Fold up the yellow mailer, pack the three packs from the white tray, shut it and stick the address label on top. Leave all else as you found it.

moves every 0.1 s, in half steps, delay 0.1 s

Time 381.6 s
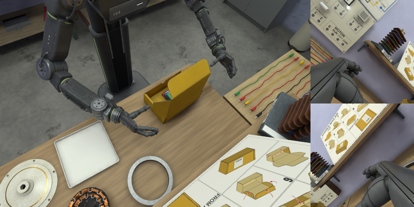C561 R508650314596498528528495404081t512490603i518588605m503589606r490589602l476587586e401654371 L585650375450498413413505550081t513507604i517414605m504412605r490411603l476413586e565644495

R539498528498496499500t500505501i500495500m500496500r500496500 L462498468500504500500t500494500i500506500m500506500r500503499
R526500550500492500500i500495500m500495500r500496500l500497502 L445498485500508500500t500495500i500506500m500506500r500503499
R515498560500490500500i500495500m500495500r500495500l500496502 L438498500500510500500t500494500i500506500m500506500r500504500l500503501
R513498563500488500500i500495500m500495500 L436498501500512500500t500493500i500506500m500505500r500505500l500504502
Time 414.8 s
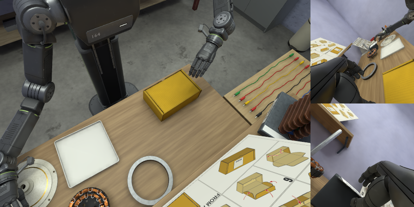C561 R408675237549554431531416456034t512517605i518562605m503562605r490563602l477565592e392661348 L551641365480593470550537578060t512497604i518424605m503425606r490424602l477423591e571594468

R507502490
hold
hold
hold
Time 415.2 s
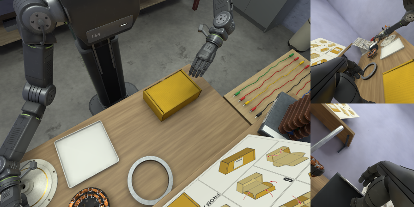C561 R410676235548554431532416456034t512517605i518562605m503562605r490563602l477565592e394660344 L551641365480593469550537578060t512497604i518424605m503425606r490424602l477423591e570594468

hold
Rt500505500i500498500m500497500r500498500l500497500
Rt500507500i500496500m500495500r500496500l500495500
hold
Rt500506499i500496500m500495500r500496500l500495500
Rt500505499i500496500m500495500r500496500l500495500
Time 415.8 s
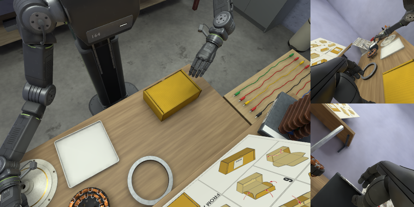C561 R410676235548554431532416456023t512523605i518559605m503558605r490559602l477560592e394660344 L551641365480593469550537578060t512497604i518424605m503425606r490424602l477423591e570594468

Rt500504500i500496500m500495500r500496500l500495500
Ri500496500m500495500r500496500l500495500
Rt500503500i500496500m500495500r500496500l500495500
Rt500504500i500496500m500495500r500496500l500495500
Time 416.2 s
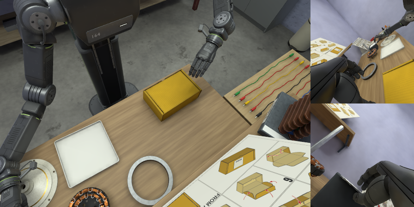C561 R410676235548554431532416456014t513527605i518554605m503552605r490554602l477554592e394660344 L551641365480593469550537578060t512497604i518424605m503425606r490424602l477423591e570594468

Rt500504500i500496500m500495500r500496500l500495500
Rt500504500i500496500m500495500r500496500l500495500
Rt500504500i500496500m500495500r500496500l500495500
Rt500505500i500496500m500497500r500496500l500495500
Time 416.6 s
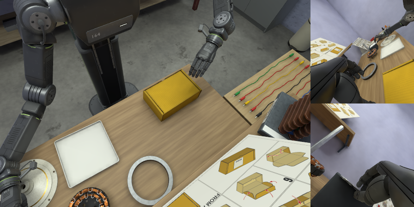C561 R410676235548554431532416456005t513531605i518549605m503547606r490550602l477548592e394660344 L551641365480593469550537578060t512497604i518424605m503425606r490424602l477423591e570594468

Ri500496500m500500499r500496500
R500500500t500501499i500495500r500496500
Rt500502499i500497500m500497499r500495500l500499500
Rt501508498i500497499m500495499r500495500l500498500
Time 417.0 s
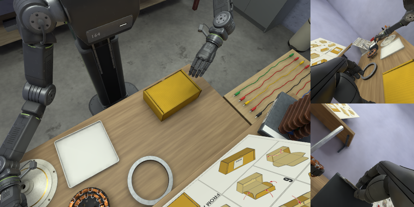C561 R410676235548554431532416456003t512532605i518546606m503547605r490545602l477544592e394660345 L551641365479593469550537578060t512497604i518424605m503425606r490424602l477423591e571594468

Rt501515495i499496498m500495499
Rt502520493i499494497m500495498r500499499
Rt502517493m501494497r500497498
Ri500492497m501493497r501496498l500499500
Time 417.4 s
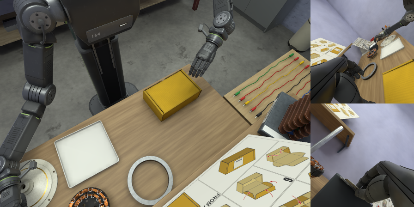C561 R410675235548554431532416456000t512535604i517546605m503546606r489544603l477542592e394660344 L551641365479593469550537578060t512497604i518424605m503425606r490424602l477423591e571594468

Rt502513495m501492496
hold
hold
Re490498501
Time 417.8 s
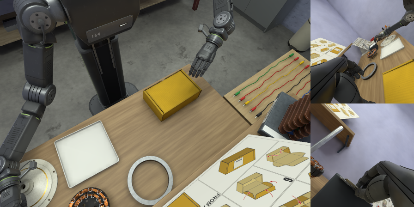C561 R410675235548554431532416456000t513535604i518545605m503546606r490544602l477541592e394660344 L551641365479593469550537578060t512497604i518424605m503425606r490424602l477423591e571594468

Re480494503
Re470492504
R499500502
R497496503
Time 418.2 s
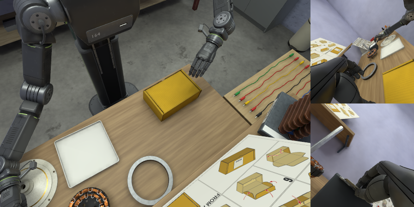C561 R410675235548554431532416456000t513535604i518545605m503546606r490544602l477541592e391660345 L551641365479593469550537578060t512497604i518424605m503425606r490424602l477423591e571594468

R495490505
R494484510
R491474513
R488466518
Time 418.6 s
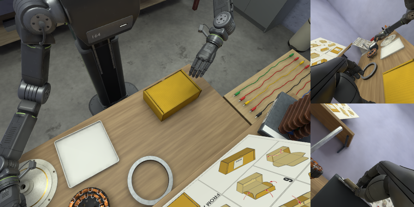C561 R410674235548554431532416456000t513536604i518545605m503545605r490543602l477541592e389659346 L551641365479593470550537578060t512497604i518424605m503425606r490424602l477423591e570594468

R485454521
R486448518e461490523
R488438518t501512495i499492496m500496498r499500500
R492428515
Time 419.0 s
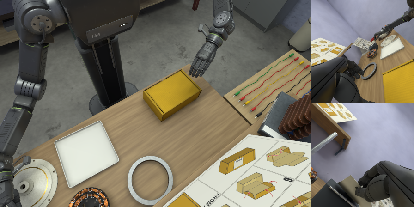C561 R408667238548555431532416455000t513536604i518545605m503544605r490540601l477541592e384659349 L551641365479593469550537578060t512497604i518424605m503425606r490424602l477423591e570594468

R491416513
R491408513
R478416533
R461430561e437472555
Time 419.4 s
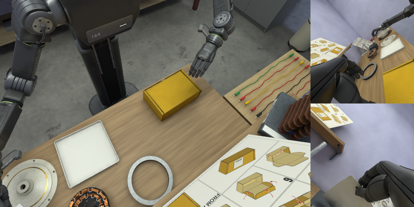C561 R406654240548555431532416455000t513536604i518545605m503544605r489541601l477541592e376655352 L551641365479593470550537578060t512497604i518424605m503425606r490424602l477423591e571594468

R467448582
R491464592
R538478589
R583490581e476488561
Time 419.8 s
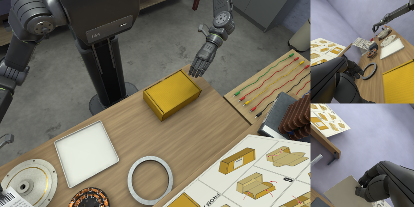C561 R402646252548555431532416455000t513536604i518545605m503544605r489541601l477541592e367651362 L550641365480593469550537578060t512497604i518424605m503425606r490424602l477423591e571594468

R614496574
R630498571
R637496572e408388455
R640498575e415374414
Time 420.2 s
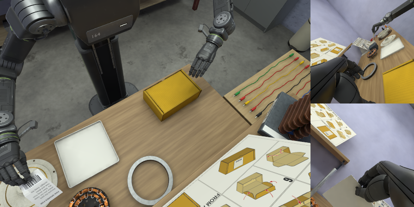C561 R420645264547555431532416455000t513536604i518545605m503544605r489541601l477541592e361647370 L551641365479593470550537578060t512497604i518424605m503425606r490424602l477423591e571594468

R640502575t500511496m501495497e451400393
R635506574e495448395
R633506573502500501500e528494407
R632504571e552534425
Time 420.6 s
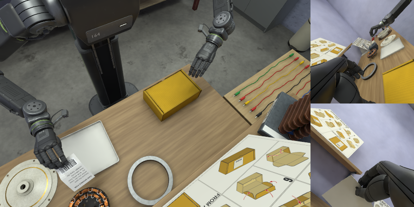C561 R443645275548554431531416456000t513536604i518545605m504544605r489541601l477541592e351631356 L551641365480593470550537578060t512497604i518424605m503425606r490424602l477423591e571594468

R632502571e574566444
R635500572502498501500e593590461
R638500571e612602477
R641498573e628604489
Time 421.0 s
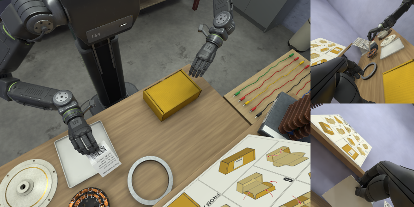C561 R465646286547555431531417455000t513536604i518545605m504544605r489541601l477541592e361639346 L551641365480593470550537578060t512497604i518424605m503425606r490424602l477423591e571594468

R643496572e637598501
R643496572500496500500e646588511
R643496572e650576518
R640496571500496500500e650562524
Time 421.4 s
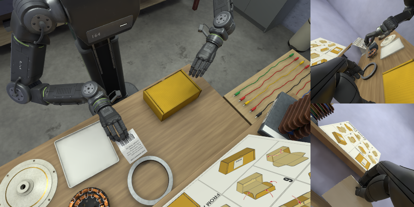C561 R487646297547556432532417454000t513536604i518545605m504544605r489541601l477541592e382656345 L551641365480593470550537578060t512497604i518424605m503425606r490424602l477423591e571594468

R609494556
R566494535
hold
hold
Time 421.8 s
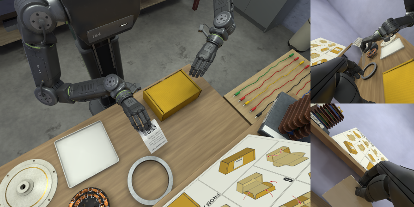C561 R504646305547556432533417455000t513536604i518545605m504544605r489541601l477541592e402664348 L551641365479593469550537578060t512497604i518424605m503425606r490424602l477423591e570594468

R500498500
hold
B499501500
B495507500
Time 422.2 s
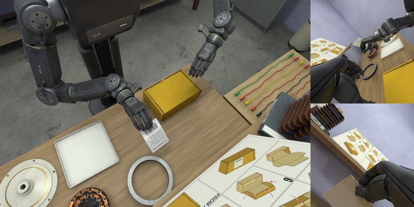C561 R505646305548556432533417455000t513536604i518545605m504544605r489541601l477541592e403664348 L551641365479593469550537578060t512497604i518424605m503425606r490424602l477423591e570594468

B489518500
B482529500
B475538500
B471545500
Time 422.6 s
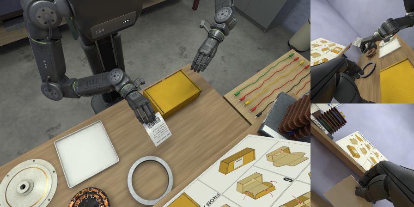C561 R508646314548556433533417455000t513536604i518545605m504544605r489541601l477541592e406664356 L554641375480593470550536578060t512497604i518424605m503425606r490424602l477423591e574594476

B468550500
B466553499
B466553499
B468549500
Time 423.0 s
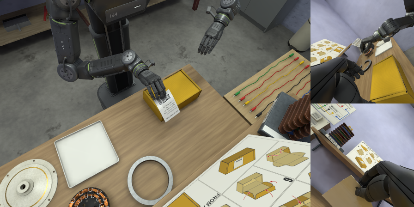C561 R518646339548556432533417455000t513536604i518545605m504544605r489541601l477541592e416664379 L565641399479593469550537578060t512497604i518424605m503425606r490424602l477423591e583594499

B472544500
B477536500
B482527500
B489516500
